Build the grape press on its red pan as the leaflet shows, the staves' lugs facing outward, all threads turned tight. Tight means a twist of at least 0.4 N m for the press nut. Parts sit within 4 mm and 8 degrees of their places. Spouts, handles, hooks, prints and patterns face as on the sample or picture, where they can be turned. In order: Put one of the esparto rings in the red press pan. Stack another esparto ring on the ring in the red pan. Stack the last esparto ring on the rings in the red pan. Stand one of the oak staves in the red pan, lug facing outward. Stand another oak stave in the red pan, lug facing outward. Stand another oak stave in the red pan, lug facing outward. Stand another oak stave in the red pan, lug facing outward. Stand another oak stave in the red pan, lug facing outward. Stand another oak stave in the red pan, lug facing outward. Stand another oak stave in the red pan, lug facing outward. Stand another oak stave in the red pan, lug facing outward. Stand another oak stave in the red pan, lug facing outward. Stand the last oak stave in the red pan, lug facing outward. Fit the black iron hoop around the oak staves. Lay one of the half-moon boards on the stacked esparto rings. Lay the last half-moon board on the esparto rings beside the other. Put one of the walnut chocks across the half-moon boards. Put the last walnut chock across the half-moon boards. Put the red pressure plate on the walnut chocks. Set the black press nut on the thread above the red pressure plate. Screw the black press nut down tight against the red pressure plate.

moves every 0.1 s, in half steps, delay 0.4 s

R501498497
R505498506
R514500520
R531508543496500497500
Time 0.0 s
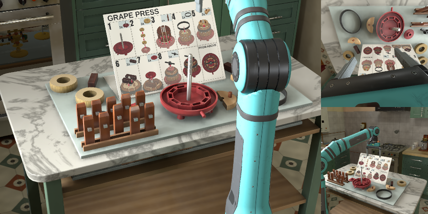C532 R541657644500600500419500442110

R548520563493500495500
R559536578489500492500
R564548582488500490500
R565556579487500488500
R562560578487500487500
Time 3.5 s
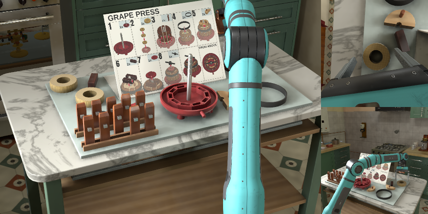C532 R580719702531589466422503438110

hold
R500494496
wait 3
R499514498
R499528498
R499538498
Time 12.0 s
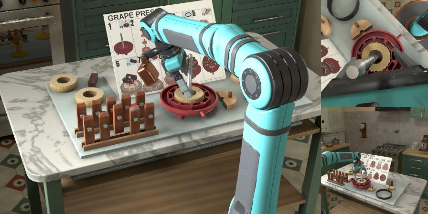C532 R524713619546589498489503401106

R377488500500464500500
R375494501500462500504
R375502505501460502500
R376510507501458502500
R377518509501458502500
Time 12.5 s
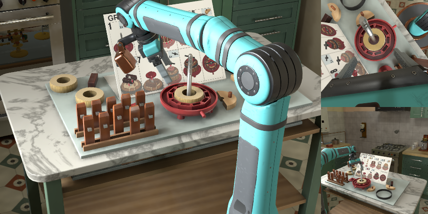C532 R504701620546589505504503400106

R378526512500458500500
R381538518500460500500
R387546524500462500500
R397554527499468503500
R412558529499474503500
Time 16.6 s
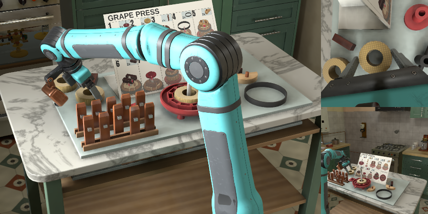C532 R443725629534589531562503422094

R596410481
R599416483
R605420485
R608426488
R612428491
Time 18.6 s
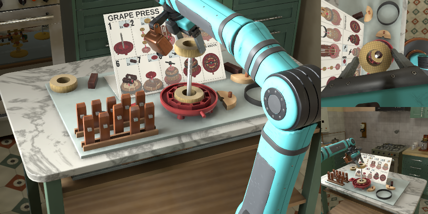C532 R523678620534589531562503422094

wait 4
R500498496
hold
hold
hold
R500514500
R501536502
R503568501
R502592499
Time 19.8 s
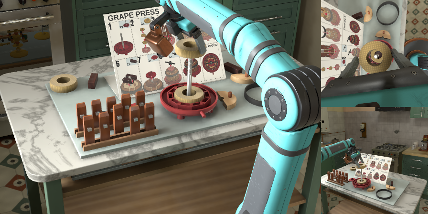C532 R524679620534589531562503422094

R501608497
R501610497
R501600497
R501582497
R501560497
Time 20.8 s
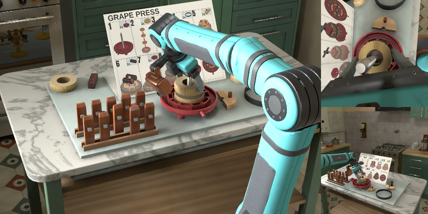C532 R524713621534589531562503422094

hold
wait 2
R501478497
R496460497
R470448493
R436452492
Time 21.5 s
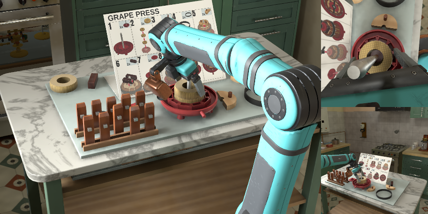C532 R524715620534589531562503422106

R403462491500498500500
R387470494
R377478497
R376486502499498503500
R374492508
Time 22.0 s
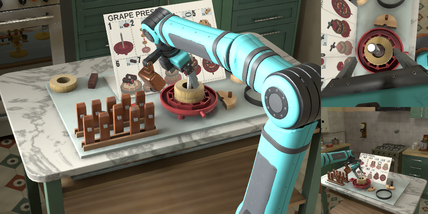C532 R516706620534589531562503422106

R377496513501498502504
R378502519
R379506523
R380510529
R381512535
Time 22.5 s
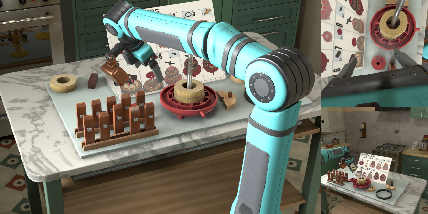C532 R488702620533589531563503423106

R384516541
R388518545
R393522550
R395526553500500500500
R397532559
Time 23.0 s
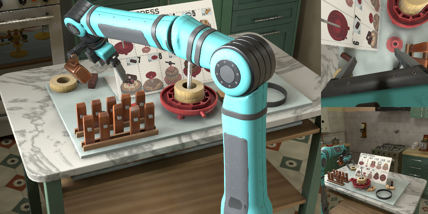C532 R460704627533589531563504423110

R402534563500502500500
R409536564
R419536561
R439534551
R457526540
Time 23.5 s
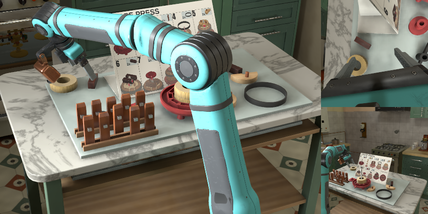C532 R434711639534589531563503423110

R477516525
R488508513
R496502506
hold
hold
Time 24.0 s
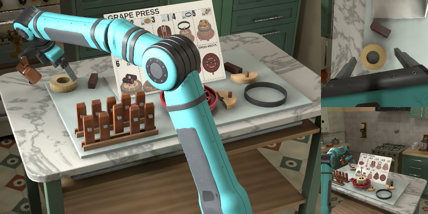C532 R419719652534589531562503422110

hold
hold
hold
R504496500
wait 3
R503508501
R503518501
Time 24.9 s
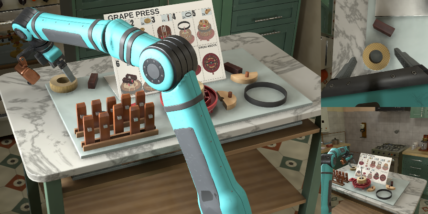C532 R417720653534589531563503422110

R503530501
R502532499
R504530498
R502522499
hold
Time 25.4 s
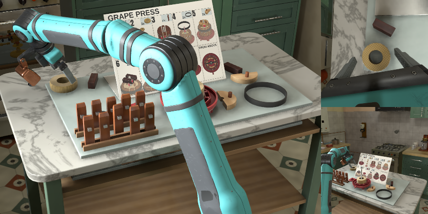C532 R418722653534589531563503422110

R502504499
hold
R504498498498500501472
hold
hold
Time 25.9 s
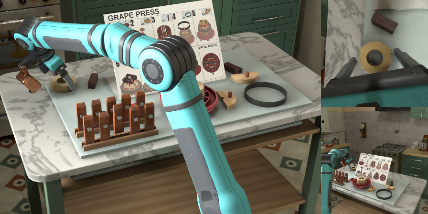C532 R417728653534589531563503422110

R503498501
R503488501
R503468501
R514444488
R536424469
R561412451
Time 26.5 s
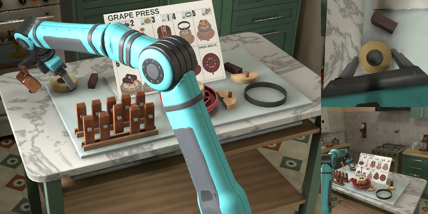C532 R418728653534589530563503422094

R576408442
R586414441500502500500
R593418444
R599424448
R603426450
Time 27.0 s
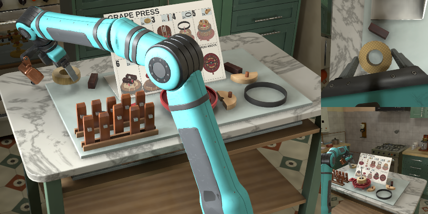C532 R423716649533589530563503422094

R606432453
R610434456
R613438458
R616442464
R618446467
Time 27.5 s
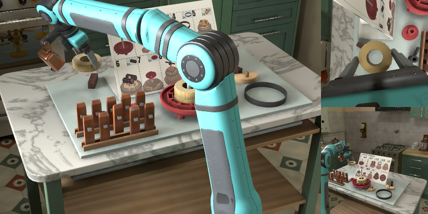C532 R444698636533589530562503422094

R620450471
R623454473
R627460476
R629466480
R631474483
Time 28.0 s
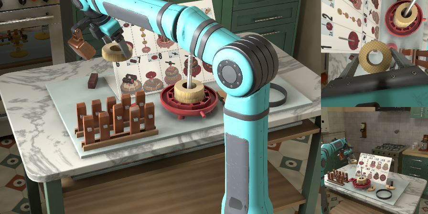C532 R470684627533589530562503422094

R628484487
R624496489
R608504492
R588510496
R560512499
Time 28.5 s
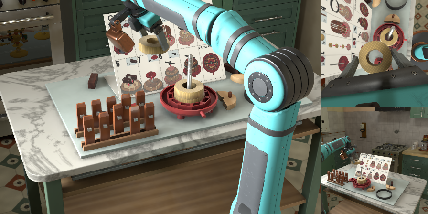C532 R499676622533589530562503422094

R536510500
R517506498
hold
hold
hold
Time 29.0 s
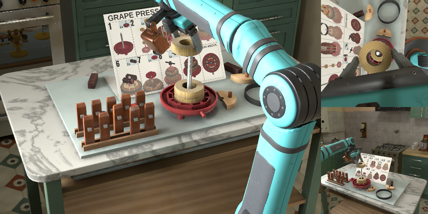C532 R522677620533589530562503422094

hold
hold
R500498496
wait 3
R500512500
R500530500
R502556499
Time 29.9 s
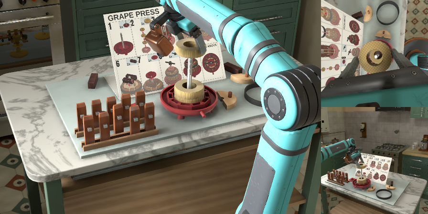C532 R524679620534589530562503422094

R501576497
R501588497
R499590498
R501580497
R501566497
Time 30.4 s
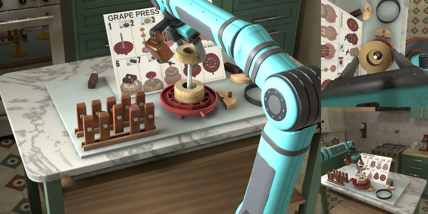C532 R524686620534589530562503422094

R501548497
R501532497
R502516499
R502506499500500500512
hold
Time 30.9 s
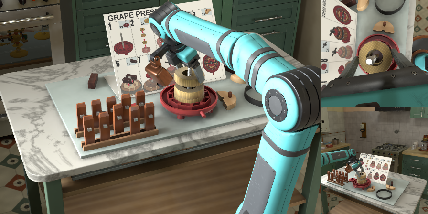C532 R524705620534589530562503422094

R499498498
hold
hold
hold
R501480497
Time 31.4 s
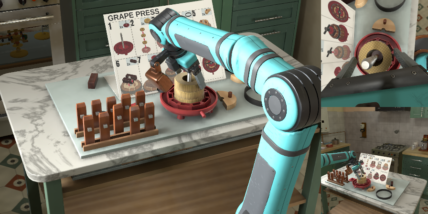C532 R524708620534589530562503422106

R497458495
R479438481497500504500
R457434464493504508500
R429446444489506514500
R409466427487508518460
R398484417483508520460
R394492415483510520460
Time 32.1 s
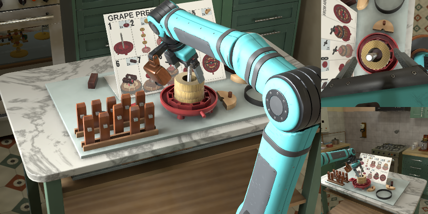C532 R521701619533590529562503422106

R394496415482510522460
R394498415482510522467
R394500415482508522500
R393506417484508522500
R400512423484508522500
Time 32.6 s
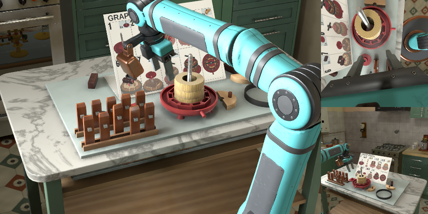C532 R500694602522596517556502417055

R413518430486508521500
R435524448490506516500
R460528466494504510500
R482524482
R495516494
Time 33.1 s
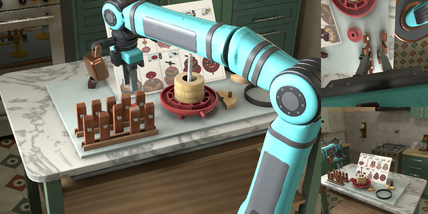C532 R476696584506600504550500414032

R499506498499500503500
hold
hold
hold
R502510499
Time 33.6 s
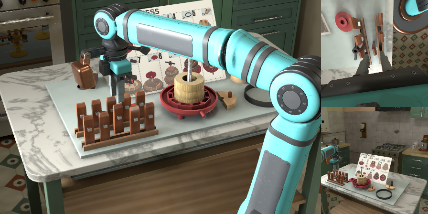C532 R469701578501600500548500412032

R502524499
R502540499
R502546499
R501540497
R501530497
R501514497
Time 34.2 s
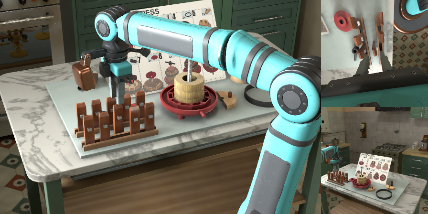C532 R469703578500600500548500412032

R502506499
hold
R502498499500500500468
R502498499
hold
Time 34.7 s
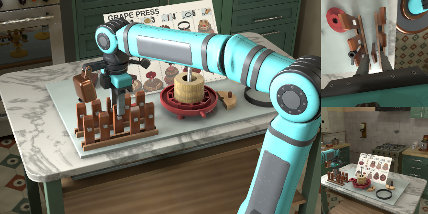C532 R469712578500600500548500412032

hold
R502496499
R502480499
R505462502
R526442512500502500500
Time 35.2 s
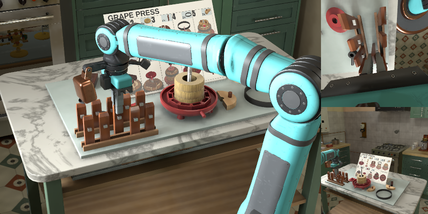C532 R469712578500600500548500412010

R552434527
R579438541500504500500
R597450545500506500500
R608466549502506499500
R612478549501506497500
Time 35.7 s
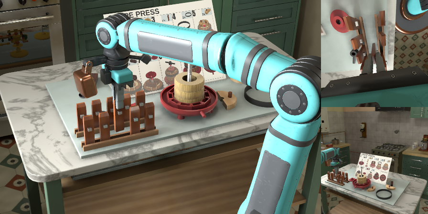C532 R470706579500600500548500412010

R616488547501506497500
R616496547501508497500
R617504549502508499500
R614508548
R608512544502504499500
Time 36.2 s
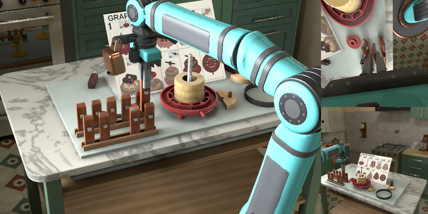C532 R491696589499600499545500411010

R595514542501504497500
R574514535
R553512525501502497500
R531508513
R516504505
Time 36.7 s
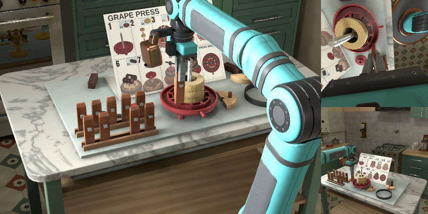C532 R517697600499600499540500409010

hold
hold
hold
hold
R502500499
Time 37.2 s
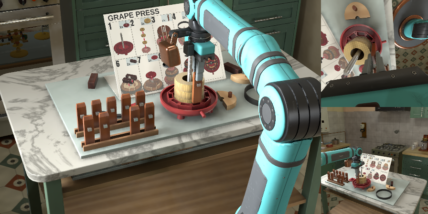C532 R528699606500600500539500408010

R502504499
R502508499
R501510497
R501510497
R501510497
R502510499
R502512499
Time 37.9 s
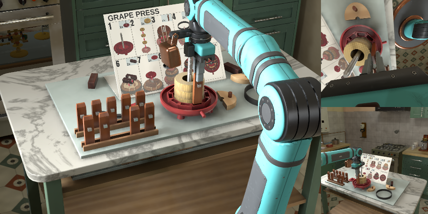C532 R528700606500600500539500408010

R501512497
R501510497
R501504497500500500522
hold
hold
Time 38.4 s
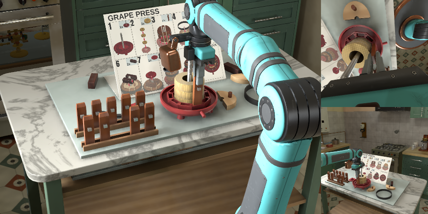C532 R528703606500600500539500408010

hold
hold
hold
R500482500
R497464499
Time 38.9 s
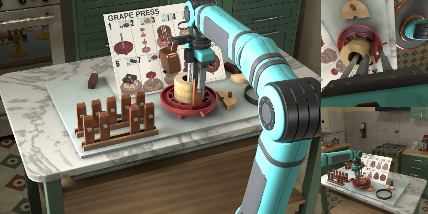C532 R528705606500600500539500408032

R484444495
R463436489
R432446485
R407468480
R392490476
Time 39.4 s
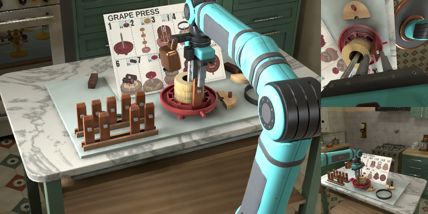C532 R528702606500600500539500408032

R386500475
R386506475
R389512475
R402522478
R419530481
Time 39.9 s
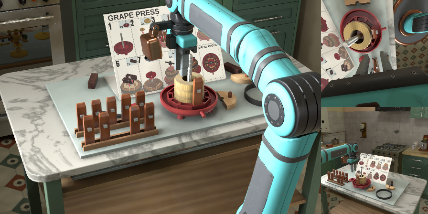C532 R512693603501600500539500408032

R446532487
R471528492
R489520496
R499512498
hold
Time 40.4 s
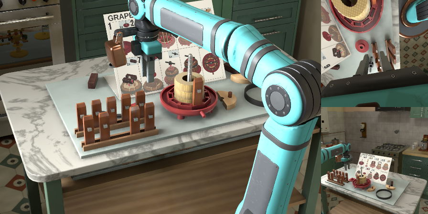C532 R488696598501600500539500408032

hold
R501498497
hold
hold
R502512499
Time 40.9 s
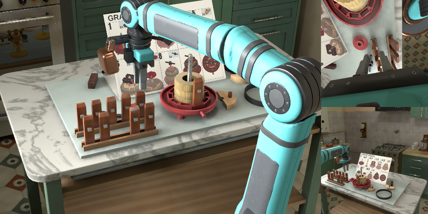C532 R485701597500600500539500408032

R502526499
R502540499
R501544497
R501540497
R500530500
